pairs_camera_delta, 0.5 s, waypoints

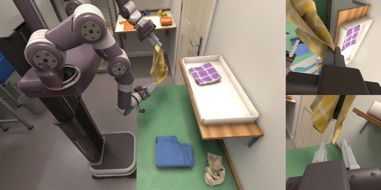R 53 -55 909, 66 -54 52, 59 -6 -80, 34. L 80 -258 813, 69 66 31, 69 -45 -57, 5. Base. Camera 1653, -7 -68 -73

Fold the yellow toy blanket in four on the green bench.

L: position x=+0 y=+0 z=+0 grip=-5 | base forward=+0 left=+0 turn_left=+0.0
